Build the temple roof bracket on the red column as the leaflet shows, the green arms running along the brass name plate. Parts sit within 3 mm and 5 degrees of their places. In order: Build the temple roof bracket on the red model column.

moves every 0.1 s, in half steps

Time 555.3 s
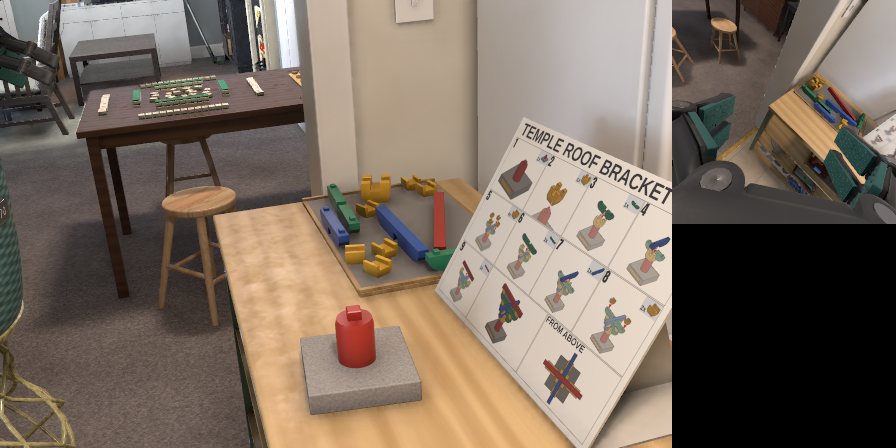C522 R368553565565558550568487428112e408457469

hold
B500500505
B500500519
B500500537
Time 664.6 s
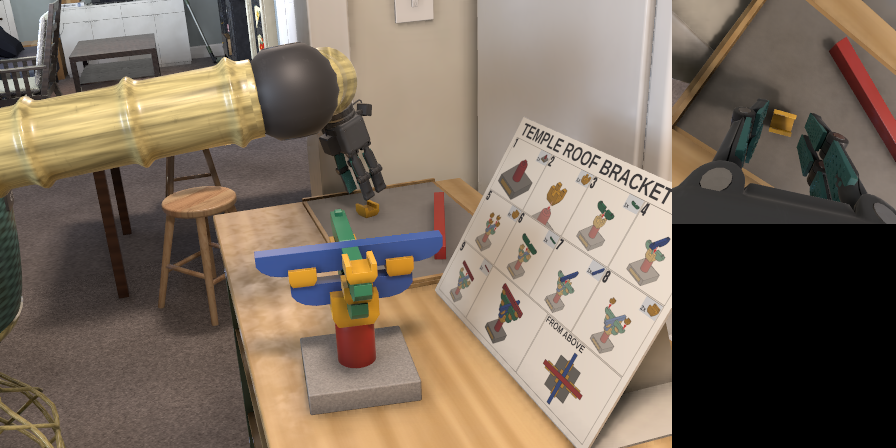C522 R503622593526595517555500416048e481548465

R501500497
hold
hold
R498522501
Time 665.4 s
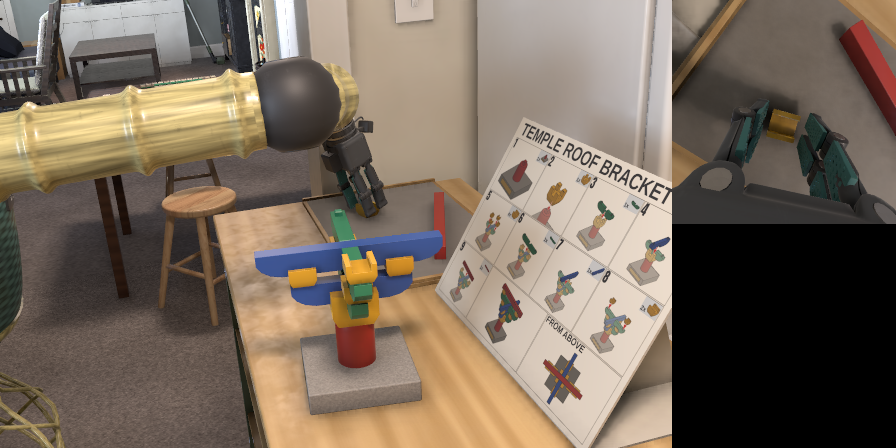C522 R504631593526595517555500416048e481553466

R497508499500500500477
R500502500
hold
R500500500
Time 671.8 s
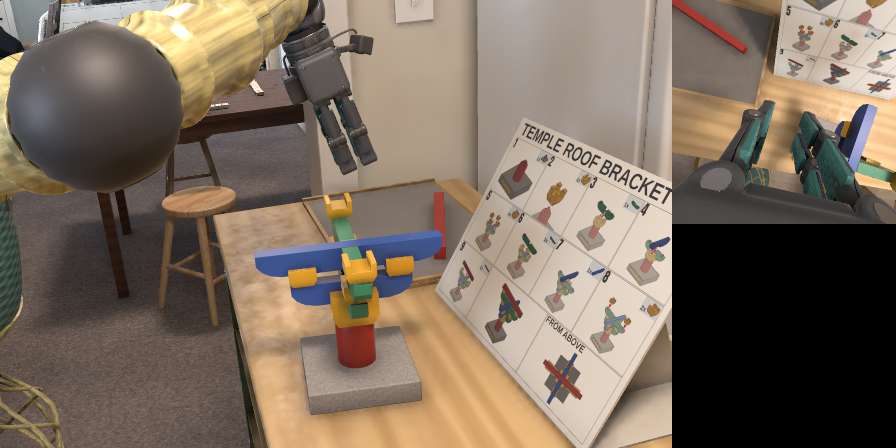C522 R499575492531595505517500402034e455529372

R553518606500454500500e552504580
R553524606502444499500e548514574
R553530606502440499500e546520575
R551534606502440499500e545526576
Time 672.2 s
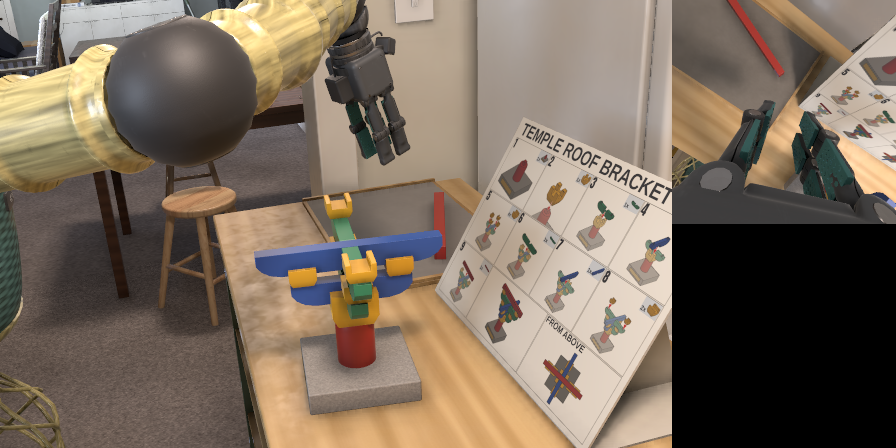C522 R512581518525595517558500418034e466531390

R551538606503440498500
R551542603503440498500
R552546600503440498500
R549552600503440498500
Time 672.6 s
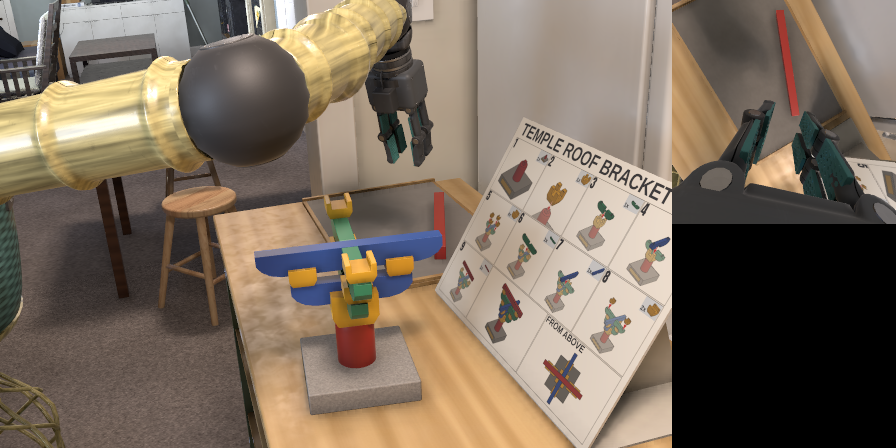C522 R523590540514595527588501452034e475538409

R547558597502442499500
R547564594502446499500e529560599
R545572588503460498500
R540580579502476496500
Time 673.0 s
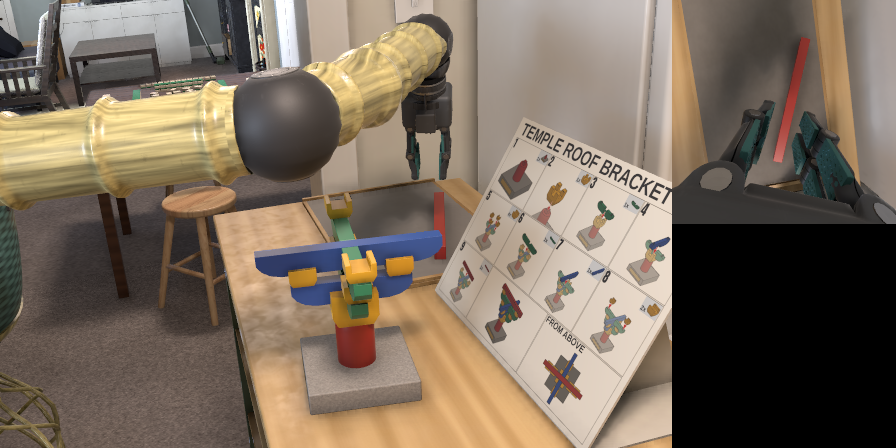C522 R533605560504595531599501484034e482549430

R530582562501488497500
R521580541
R512566521
R505546507
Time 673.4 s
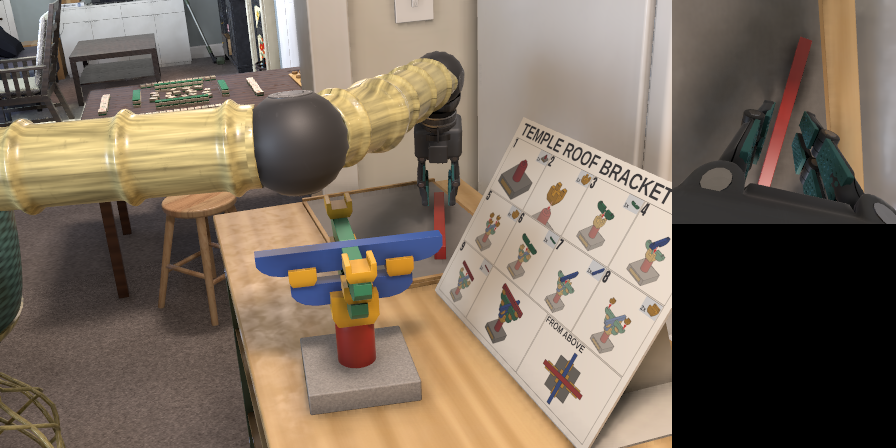C522 R537620568503595531599501488034e483557442

R502524499
R500506500502500499500
hold
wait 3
R499500498
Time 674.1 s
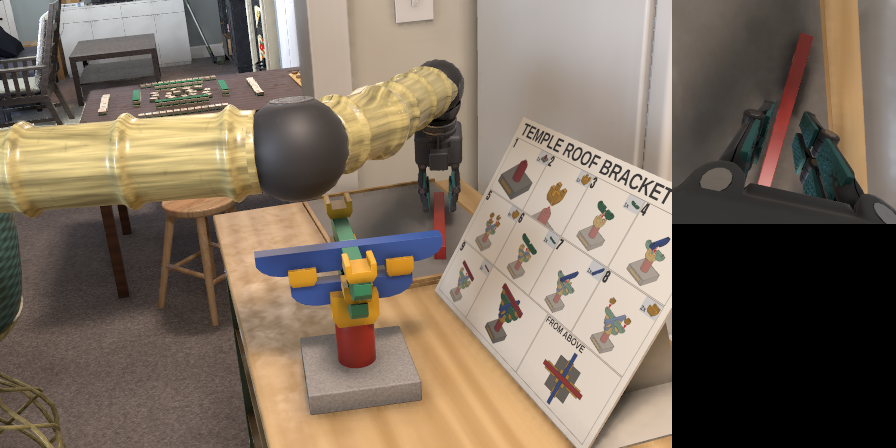C522 R537622568504595531599500488034e483559442

hold
hold
hold
R500520500
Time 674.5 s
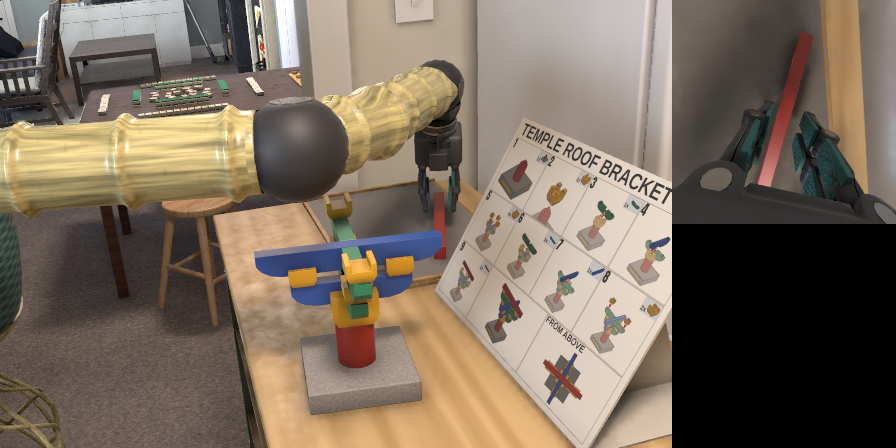C522 R537622568504595531599500488034e483559442

R499542498
R500548500
R500540500
R498522501
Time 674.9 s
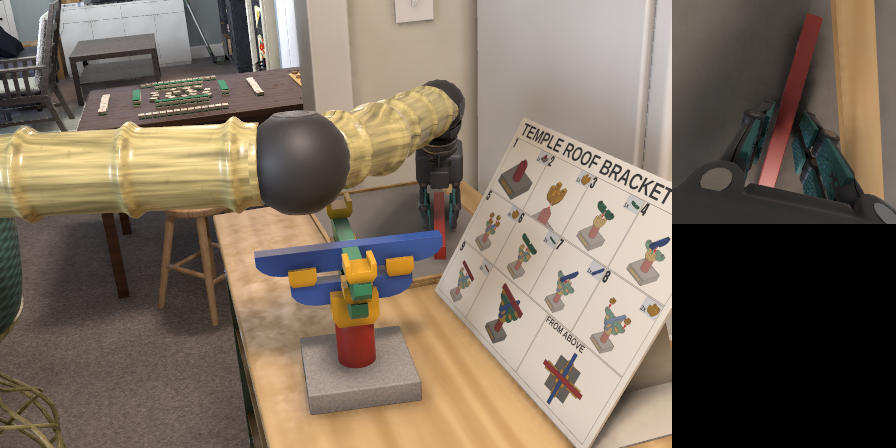C522 R537631568503595531599500488034e483563442

R498508501501502497478
hold
R500500500500500500500
hold
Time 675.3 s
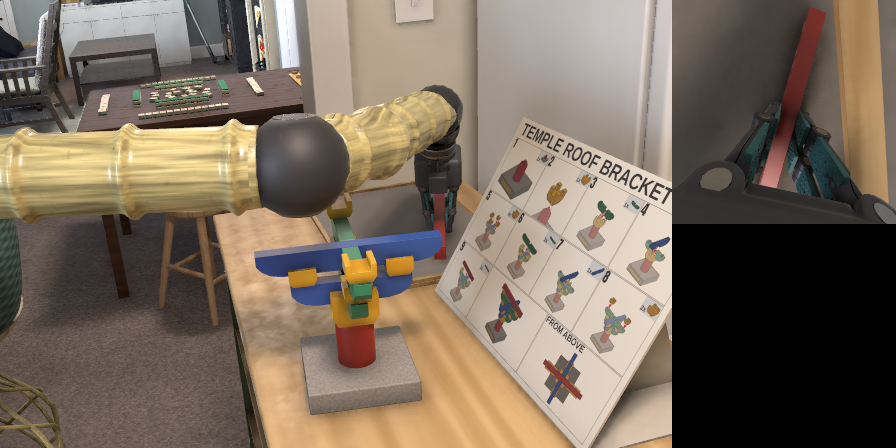C522 R537632568504595531599500487019e483564442

R500496500
R497482499500500500492
R498462497
R494436485
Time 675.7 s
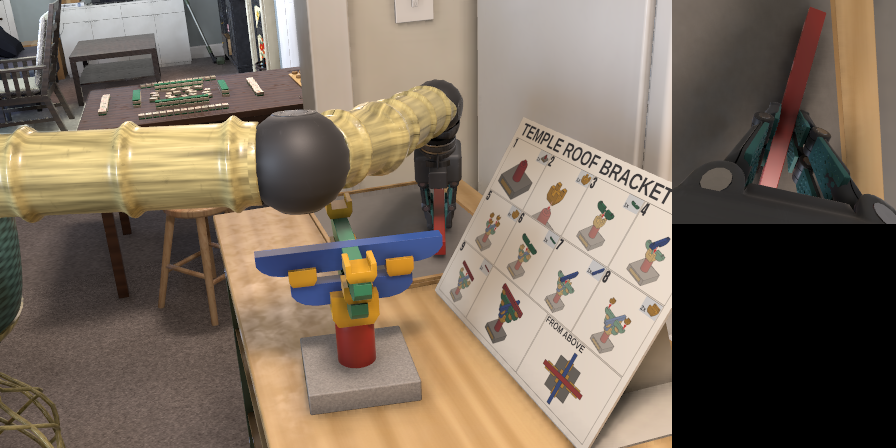C522 R537630568504595532599500487019e483562441

R487418467e498464462
R479412444e494460438
R473416424500496500500e489458416
R468422410499494503500e483464405
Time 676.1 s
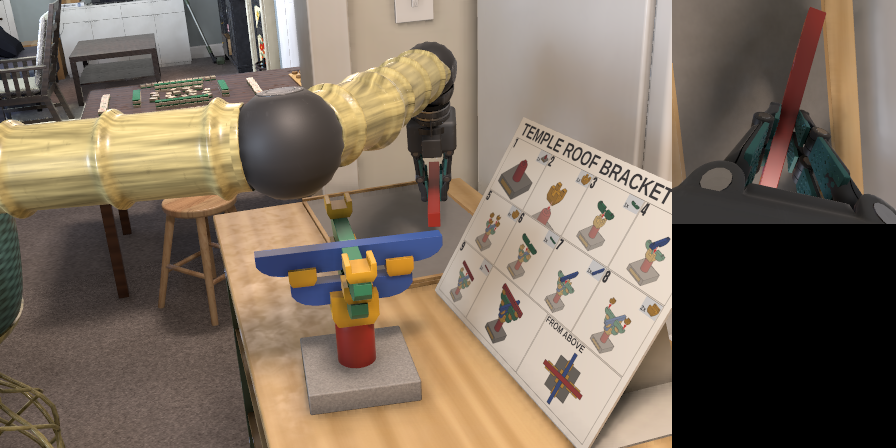C522 R534613558505595532599499487019e481553428

R466428404499492503500e480472403
R464436401498490501500
R463442399498490501500
R462444395499490503500
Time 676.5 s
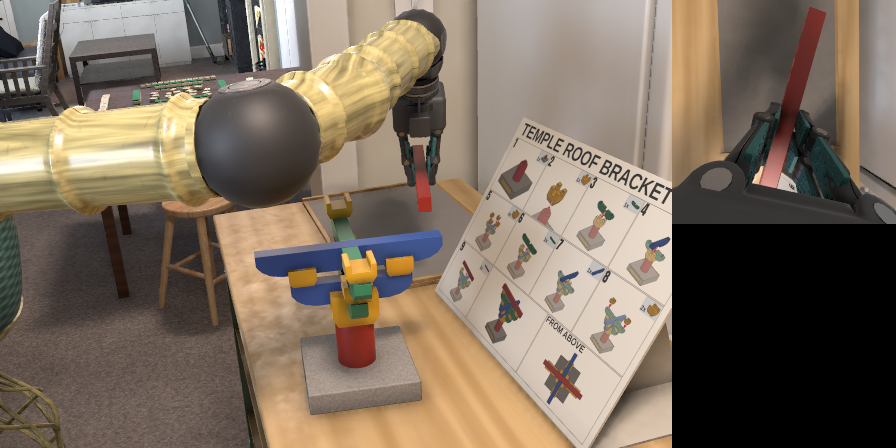C522 R525597535503595532600498494019e476547406

R461448393499490503500
R461452393499490503500
R460456392497490502500e454496408
R462458391497490502500
